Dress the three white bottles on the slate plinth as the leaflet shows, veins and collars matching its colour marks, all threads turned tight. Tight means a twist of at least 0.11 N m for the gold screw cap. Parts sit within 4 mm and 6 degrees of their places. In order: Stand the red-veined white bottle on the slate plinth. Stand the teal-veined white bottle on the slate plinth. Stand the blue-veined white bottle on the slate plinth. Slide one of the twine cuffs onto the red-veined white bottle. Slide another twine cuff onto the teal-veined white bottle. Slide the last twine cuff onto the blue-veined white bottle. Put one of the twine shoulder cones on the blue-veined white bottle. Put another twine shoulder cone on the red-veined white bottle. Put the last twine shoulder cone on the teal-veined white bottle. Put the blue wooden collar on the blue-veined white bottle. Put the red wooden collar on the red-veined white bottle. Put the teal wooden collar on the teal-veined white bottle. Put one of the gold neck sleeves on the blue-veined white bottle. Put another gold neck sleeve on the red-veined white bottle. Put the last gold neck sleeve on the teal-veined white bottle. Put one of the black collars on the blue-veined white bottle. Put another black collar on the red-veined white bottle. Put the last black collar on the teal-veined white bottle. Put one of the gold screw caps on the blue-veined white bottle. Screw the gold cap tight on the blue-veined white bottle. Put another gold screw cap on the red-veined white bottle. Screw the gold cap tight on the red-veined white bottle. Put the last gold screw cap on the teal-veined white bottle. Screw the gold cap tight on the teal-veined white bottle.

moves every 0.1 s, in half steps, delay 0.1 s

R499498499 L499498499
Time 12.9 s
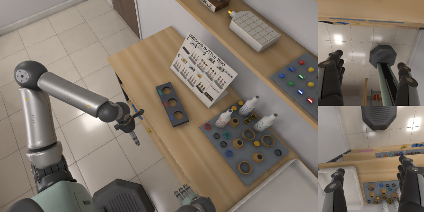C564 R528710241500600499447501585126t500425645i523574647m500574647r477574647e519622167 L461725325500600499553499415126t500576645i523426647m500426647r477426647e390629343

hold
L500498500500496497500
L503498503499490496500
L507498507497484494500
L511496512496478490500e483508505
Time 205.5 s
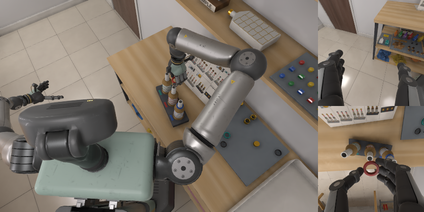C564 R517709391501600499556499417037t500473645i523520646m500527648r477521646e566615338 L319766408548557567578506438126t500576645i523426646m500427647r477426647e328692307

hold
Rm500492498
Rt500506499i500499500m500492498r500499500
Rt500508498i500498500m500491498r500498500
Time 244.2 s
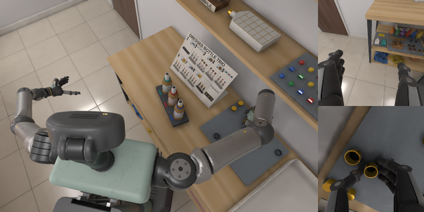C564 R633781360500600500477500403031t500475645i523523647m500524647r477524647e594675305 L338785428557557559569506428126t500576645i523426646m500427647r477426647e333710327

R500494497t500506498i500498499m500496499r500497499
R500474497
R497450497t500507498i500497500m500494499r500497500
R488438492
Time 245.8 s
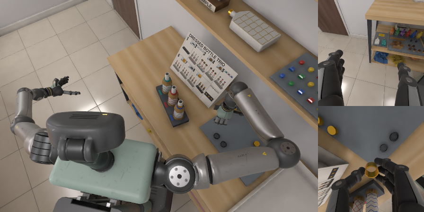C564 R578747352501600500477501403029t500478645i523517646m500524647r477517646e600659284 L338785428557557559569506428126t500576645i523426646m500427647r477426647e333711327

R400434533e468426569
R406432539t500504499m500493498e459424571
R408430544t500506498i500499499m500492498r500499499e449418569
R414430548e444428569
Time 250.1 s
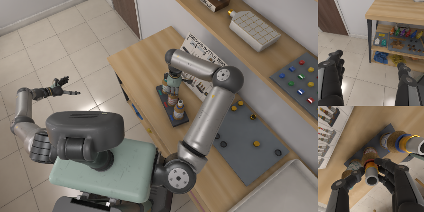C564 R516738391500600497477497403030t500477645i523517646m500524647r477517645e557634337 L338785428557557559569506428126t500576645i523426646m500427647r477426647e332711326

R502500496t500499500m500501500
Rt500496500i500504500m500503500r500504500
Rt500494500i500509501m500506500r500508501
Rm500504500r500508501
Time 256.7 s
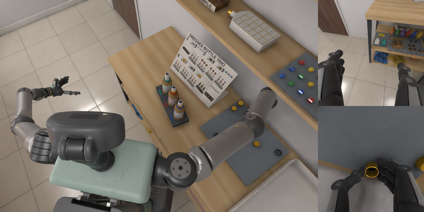C564 R643781366507600505417503555028t500478644i523521646m500524647r477521646e589679312 L338785428557557559569506428126t500576645i523426646m500427647r477426647e333711326

Rm500494498
Rm500493498
hold
R497494497
R496472496
R492448494
R482434489500502500500
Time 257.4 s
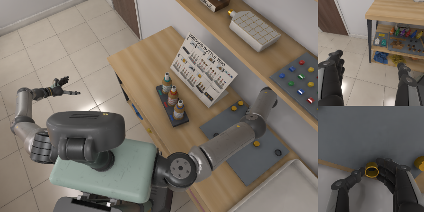C564 R643778366507600505417503555028t500478644i523520646m500524647r477520646e590677311 L338785428557557559569506428126t500576645i523426646m500427647r477426647e333711326

R468432485
R437446481500500503500
R406462479501500504500
R388472482
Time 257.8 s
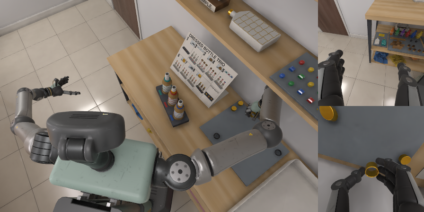C564 R636765364507600505417503555028t500478644i523520646m500524647r477520646e596667298 L338785428557557559569506428126t500576645i523426646m500427647r477426647e333711326

R377476489
R375476499500500503500
R376474506501500504500
R377470513
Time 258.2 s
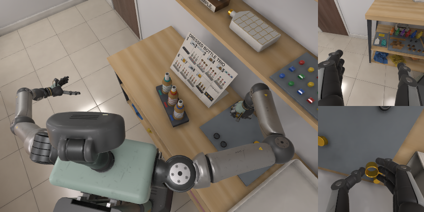C564 R611759361507600506417503555028t500478644i523520646m500524647r477520646e600665287 L338784428557557559569506428126t500576645i523426646m500427647r477426647e333711327

R381464517e494482527
R384458523500500503500e489474542
R391454528e483460553
R390450533500500503500e475446562
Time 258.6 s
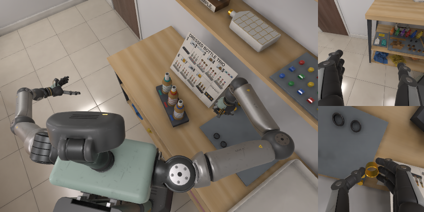C564 R585751364507600506417502555028t500478644i523520646m500524647r477520646e599661291 L338785428557557559569506428126t500576645i523426646m500427647r477426647e333710327

R396446537500500503500e465436569
R398440542500500503500e458430570
R405438544e451434568
R408436547500500503500e444438566
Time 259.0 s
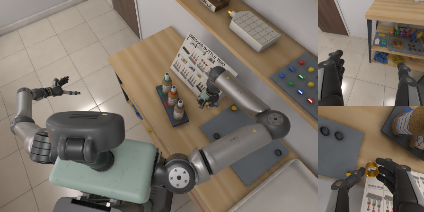C564 R562739373506600507417501556028t500478644i523520646m500524647r477520646e591648305 L338785428557557559569506428126t500576645i523426646m500427647r477426647e333711327

R412436549e436436563
R416434553501500501500e431444561
R417430558e425444557
R422432559e418446552
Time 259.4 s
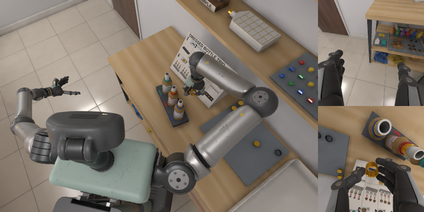C564 R541725384505600507417501556028t500478644i523520646m500524647r477520646e578634319 L338785428557557559569506428126t500576645i523426646m500427647r477426647e333711326

R424430562e414454550
R425432567501500501500e409462549
R427436571e397460544
R435450569e398474542
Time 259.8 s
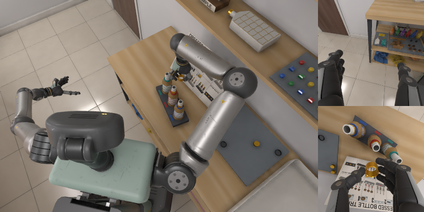C564 R523710397505600507417500556028t500478644i523520646m500524647r477520646e559624329 L338785428557557559569506428126t500576645i523426646m500427647r477426647e333711326

R444468561503498500500e413496540
R461500546e440514535
R475528533501500501500e461526532
R489540515
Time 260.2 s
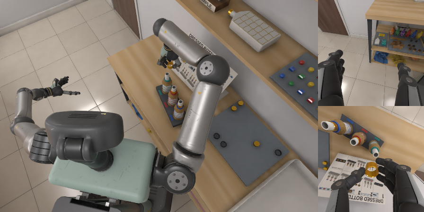C564 R510704411504600507417499555028t500478644i523520646m500524647r477520646e540621337 L338785428557557559569506428126t500576645i523426646m500427647r477426647e332711326

R500538503
R503520497
hold
R499498496
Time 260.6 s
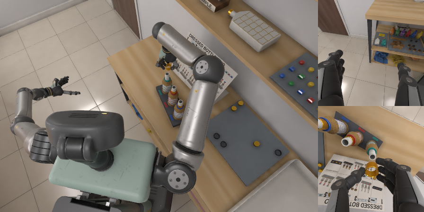C564 R509712413504600507417499555028t500478644i523520646m500524647r477520646e539625341 L338785428557557559569506428126t500576645i523426646m500427647r477426647e333711326

hold
R501502499
R500518497
R496536496501500499500
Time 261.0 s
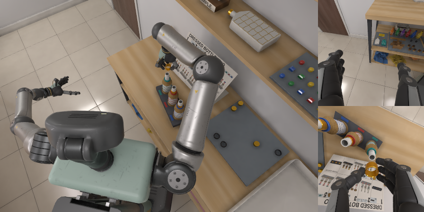C564 R508712413503600507417499555028t500478644i523520646m500524647r477520646e539625341 L338785428557557559569506428126t500576645i523426646m500427647r477426647e333710326

R495546497
R495544497
R496536496
R500528497
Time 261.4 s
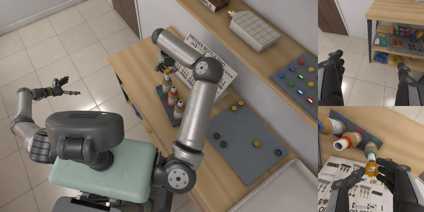C564 R507721413504600508417499556028t500478644i523520646m500524647r477520646e540630343 L338785428557557559569506428126t500576645i523426646m500427647r477426647e333710326

R502526496
R503526497
R503530497e494514508
R502536496
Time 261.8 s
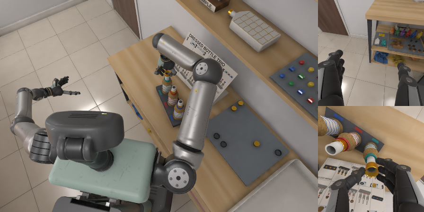C564 R507728413504600508417499555028t500478644i523520646m500524647r477520646e541634344 L338785428557557559569506428126t500576645i523426646m500427647r477426647e333711326

R502538496
R500536497t500502500m500494499
R502524496t500501500m500498500
R502512496t500499500m500501500
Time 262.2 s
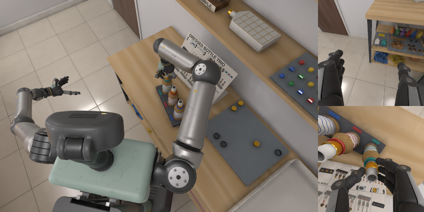C564 R507736413504600508417499555028t500478644i523520646m500524647r477520646e541638346 L338785428557557559569506428126t500576645i523426646m500427647r477426647e333711326

Ri500501500r500501500
Rt500499500i500502500m500501500r500502500
Rt500499500m500501500
Rt500497500i500504500m500503500r500504500
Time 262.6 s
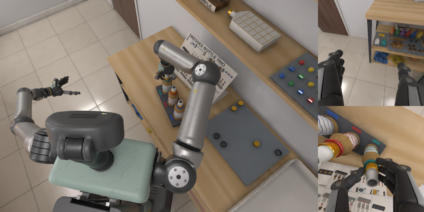C564 R507737413504600508417499555031t500477645i523520646m500525647r477520646e541639346 L338785428557557559569506428126t500576645i523426646m500427647r477426647e333711326

Rt500495500i500505500m500504500r500506500
Rt500495500i500505501
R503498497t500496500i500504501m500501500r500504501
hold
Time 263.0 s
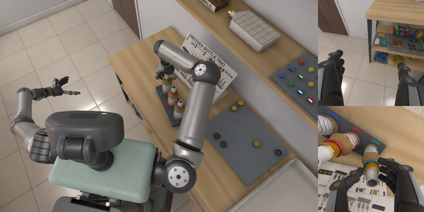C564 R507738413504600508417499555038t500473645i523525646m500528647r477526646e541639346 L338785428557557559569506428126t500576645i523426646m500427647r477426647e333711326

R503498497
R503498497t500499500i500501500
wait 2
R503474497
R503446497t500498500i500502500m500501500r500502500
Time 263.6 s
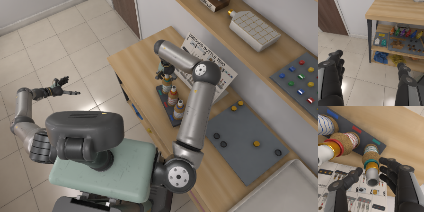C564 R507737413504600508417499555040t500471645i523528647m500529647r477528647e541639346 L338785428557557559569506428126t500576645i523426646m500427647r477426647e333711326

R503428495500496500500t500495500i500505500m500504500r500505500
R508426488499490499500t500494500i500506500m500505500r500506500
R526436472499484499500e513454472
R544456450497478500500i500502500
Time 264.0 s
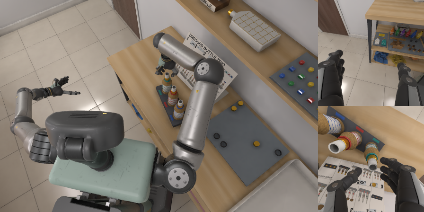C564 R508724412504600508415499552046t500468645i523531647m500531647r477531647e542631343 L338785428557557559569506428126t500576645i523426646m500427647r477426647e332711326

R566474427496476501500
R579490414496476501500
R582504408496478501500
R579514408496482498500
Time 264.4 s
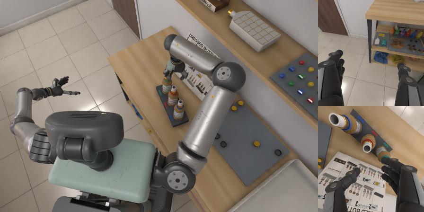C564 R521717399503600507407500537051t500465645i523533647m500533647r477533647e557624331 L338785428557557559569506428126t500576645i523426646m500427647r477426647e332711326

R577520409496484498500e575504433
R576526411496484501500e580526431
R577530409497484500500e581540428
R577534412497484500500e569540427
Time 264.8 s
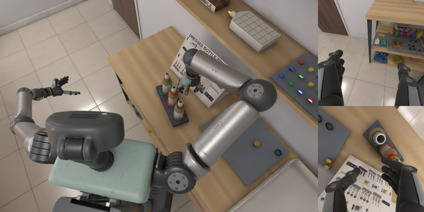C564 R538722380502600505403501524051t500465645i523533647m500533647r477533647e576627315 L338785428557557559569506428126t500576645i523426646m500427647r477426647e333711326

R579538414497484500500e561538424
R574540415497486500500e554536419
R574544415497486500500
R570548419497484500500e549566416
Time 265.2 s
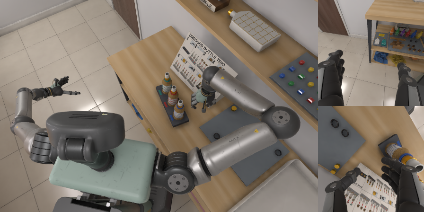C564 R556730361502600504401501512051t500465645i523533647m500533647r477533647e591635297 L338785428557557559569506428126t500576645i523426646m500427647r477426647e333711327

R573554416497484500500e543582413
R573556419499484499500e535586407
R570558422499482499500e525592408
R565562423497482500500e513588416
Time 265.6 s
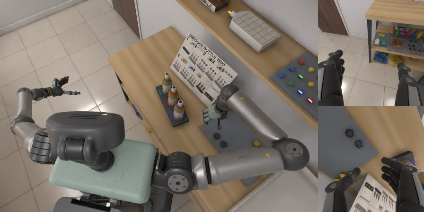C564 R572741344501600503400501500051t500465645i523533647m500533647r477533647e600653276 L338785428557557559569506428126t500576645i523426646m500427647r477426647e333711327

R567570424497480500500
R562574431499478499500
R550576442499476499500
R535572458497476500500e498512477
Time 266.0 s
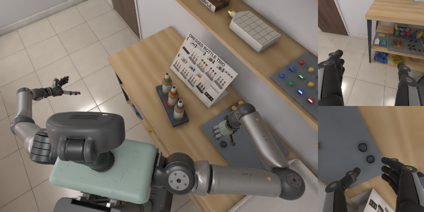C564 R586756328500600501401500484051t500465645i523533647m500533647r477534647e601669258 L338784428557557559569506428126t500576645i523426646m500427647r477426647e333711327

R518558478499484499500e503498500
R506540495
R501520499500498500500
hold
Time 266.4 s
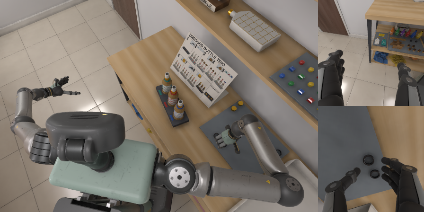C564 R591770323500600500404500473051t500465645i523533647m500533647r477534647e601671255 L338785428557557559569506428126t500576645i523426646m500427647r477426647e333710327

hold
hold
hold
hold
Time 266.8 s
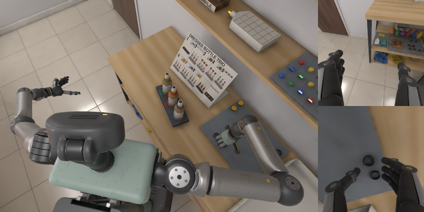C564 R591770323499600500404499472051t500465645i523533647m500533647r477534647e601671256 L338785428557557559569506428126t500576645i523426646m500427647r477426647e333710327

R497500500
hold
R499500499
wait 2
R509498495
R516500494t500502500i500498500m500498500r500498500
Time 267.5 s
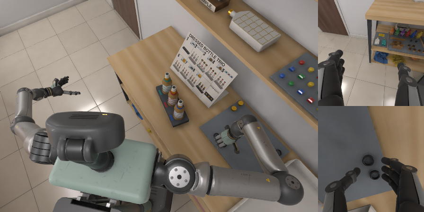C564 R591771323499600500404499472051t500465645i523533647m500533647r477534647e601671256 L338785428557557559569506428126t500576645i523426646m500427647r477426647e333710327

R513514494t500503500
R506532495500500497500t500506499i500497499m500496499r500497499
R501540499t500501500i500499500m500499500r500499500
R500540500t500501500i500498500m500498500r500498500
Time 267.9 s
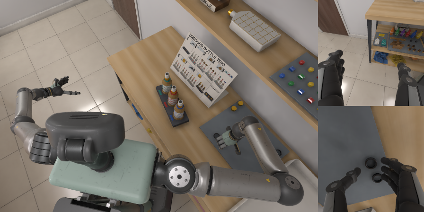C564 R593774322500600500404500472047t500467645i523531647m500532647r477532647e601671256 L338784428557557559569506428126t500576645i523426646m500427647r477426647e333710327

R500530497t500503500i500496500m500495500r500496500
R500518497t500504500i500495500r500495500
R500508497t500504500i500495500m500495500r500495500
R500504497t500504500i500495500m500495500r500495500
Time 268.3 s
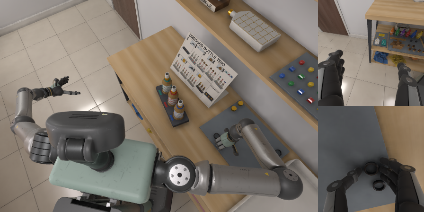C564 R593781323500600500404500472040t500470645i523528646m500528646r477529646e601670260 L338785428557557559569506428126t500576645i523426646m500427647r477426647e333710327

Rt500504500i500495500m500495500r500495500
Rt500504500r500496500
R504504499500500500500t500499500i500501500m500500501r500501500
R504502499500500503500t500497500i500503500m500501500r500503500
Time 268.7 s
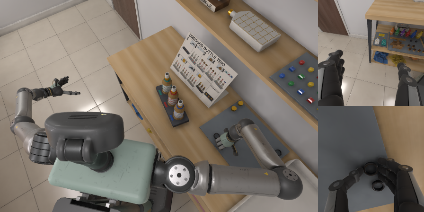C564 R593781323500600500404500472035t500473645i523524646m500526647r477523646e601670260 L338785428557557559569506428126t500576645i523426646m500427647r477426647e333710327

R504502499500500503500t500499500i500499500m500499500r500499500
R504502499500500503500t500503500m500498500
R503504497t500506499i500495499m500496499r500495499
Rt500507499i500496499m500495499r500496499
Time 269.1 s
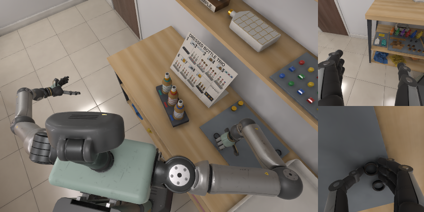C564 R593781323498600499404498472035t500474644i523524646m500526647r477524646e601670260 L338785428557557559569506428126t500576645i523426646m500427647r477426647e333710327

hold
Rm500494499r500498500
Ri500499500
R497500497t500506499i500499500
R497476497r500499500
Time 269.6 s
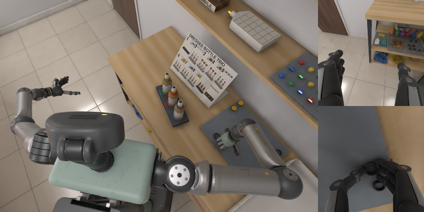C564 R593781323498600500404498472033t500476644i523520646m500526647r477520646e601670260 L338785428557557559569506428126t500576645i523426646m500427647r477426647e333710327

R497446500
R489420512i500499500m500492498r500499500
R476408527
R459406544
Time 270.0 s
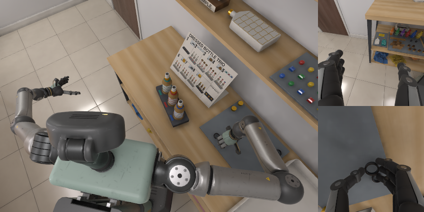C564 R592771324498600500404498472032t500477644i523519645m500527647r477519646e601670256 L338784428557557559569506428126t500576645i523426646m500427647r477426647e333710327

R449408557
R449418557
R450430550e501460561
R449434548e498450564
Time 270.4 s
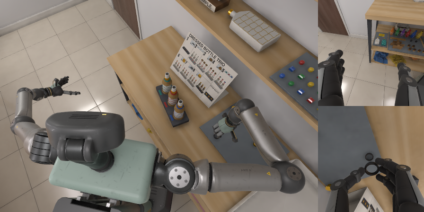C564 R582751335498600500404498472032t500477644i523519645m500527647r477518646e602665266 L338785428557557559569506428126t500576645i523426646m500427647r477426647e333710327

R442426552e492434569
R432418558t500504499e483426580
R426414561e474424582
R422418559e464416577
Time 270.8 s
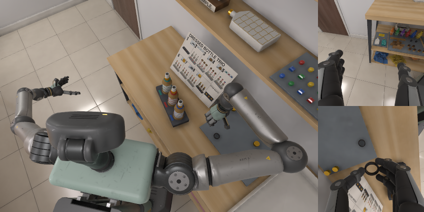C564 R569735346498600499404498472032t500477644i523519645m500527647r477518646e600652281 L338784428557557559569506428126t500576645i523426646m500427647r477426647e333710327

R420422555501500501500m500493499e452406570
R418424552e447414566
R411426547e440420565
R407434543e433426560
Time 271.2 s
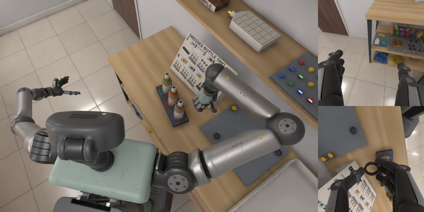C564 R551718359499600500404499472033t500476644i523519645m500527647r477518646e590633296 L338785428557557559569506428126t500576645i523426646m500427647r477426647e333710327

R405446534e436442554
R408462523e445464549
R426490510e462484542
R449516500t500503499
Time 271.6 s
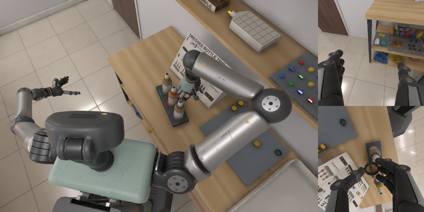C564 R530706367499600500404499472033t500476644i523519645m500527647r477518646e576620308 L338785428557557559569506428126t500576645i523426646m500427647r477426647e333710327

R475532496
R496534496
R502520496t500504499
Rt500505499
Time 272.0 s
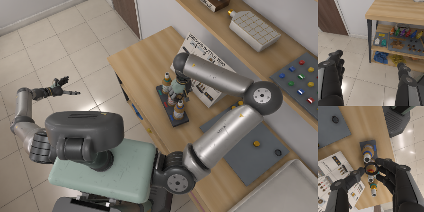C564 R522712367498600500404498472033t500476645i523519645m500526647r477518646e574621313 L338785428557557559569506428126t500576645i523426646m500427647r477426647e333710327

hold
hold
hold
hold
